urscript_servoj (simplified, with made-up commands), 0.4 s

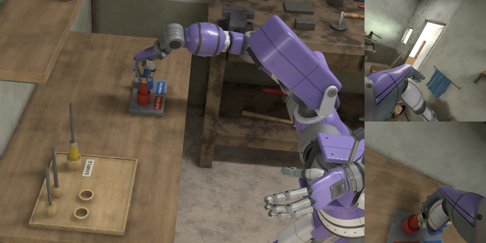R joints 90 73 -55 86 -121 69 -140, 561 -499 132, 0 0 -100, 89 -46 0, 17, tips 15 30 124, 24 61 125, 6 62 125, -10 43 56. L joints 123 147 -36 141 111 -56 94, 249 380 456, 84 -38 -38, -44 -89 -7, 96, tips 15 12 123, 21 -106 124, 4 -106 125, -13 -107 122. Torso joints 422. Base. Camera 523 1239 1291, -5 -79 -61, -100 2 6
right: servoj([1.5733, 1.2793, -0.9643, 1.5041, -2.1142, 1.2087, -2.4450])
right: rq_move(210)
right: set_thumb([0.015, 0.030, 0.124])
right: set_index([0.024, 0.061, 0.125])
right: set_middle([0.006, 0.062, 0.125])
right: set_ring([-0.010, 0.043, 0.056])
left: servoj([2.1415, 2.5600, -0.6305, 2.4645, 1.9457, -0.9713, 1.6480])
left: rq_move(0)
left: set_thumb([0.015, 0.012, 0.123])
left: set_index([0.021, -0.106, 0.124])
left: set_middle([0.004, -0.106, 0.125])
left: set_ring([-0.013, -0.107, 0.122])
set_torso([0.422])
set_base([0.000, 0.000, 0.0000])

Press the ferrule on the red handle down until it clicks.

right: servoj([1.6023, 1.2751, -0.9501, 1.5001, -2.1060, 1.2465, -2.4646])
right: rq_move(250)
right: set_thumb([0.016, 0.048, 0.119])
right: set_index([0.022, 0.053, 0.122])
right: set_middle([0.005, 0.053, 0.122])
left: servoj([2.1419, 2.5600, -0.6314, 2.4646, 1.9455, -0.9713, 1.6475])
set_base([0.000, 0.000, -0.0001])
